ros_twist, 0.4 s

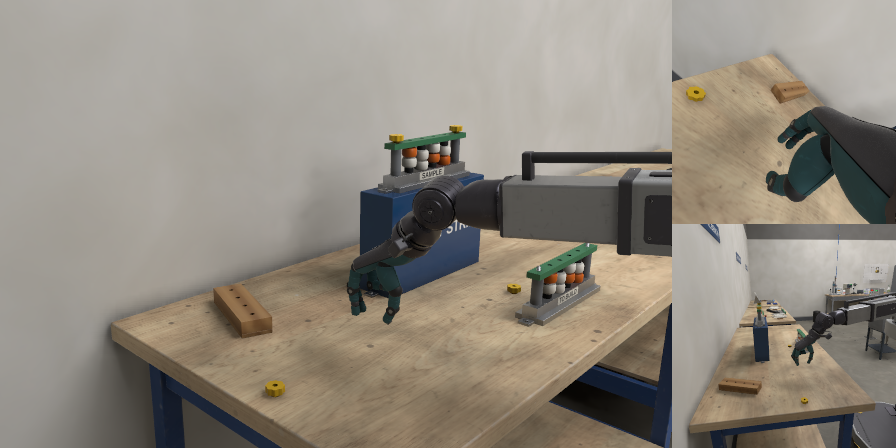R 709 292 94, 0 0 -100, 97 25 0, 44, tips 15 18 122, 23 77 123, 6 77 123, -8 31 78, -18 32 70. Base. Camera -78 921 526, 79 -55 -27, -58 -82 0

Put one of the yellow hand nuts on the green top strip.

twist: {linear: {x: 0.009, y: 0.240, z: -0.038}, angular: {x: 0.00, y: 0.02, z: 0.02}}
gripper: {position: 0.044}
thumb: {thumb_x: 0.000, thumb_y: 0.000, thumb_z: 0.000}
index: {index_x: 0.000, index_y: 0.000, index_z: 0.000}
middle: {middle_x: 0.000, middle_y: 0.000, middle_z: 0.000}
ring: {ring_x: 0.000, ring_y: 0.000, ring_z: 0.000}
little: {little_x: 0.000, little_y: 0.000, little_z: 0.000}
cmd_vel: {linear: {x: 0.000, y: 0.000}, angular: {z: 0.000}}
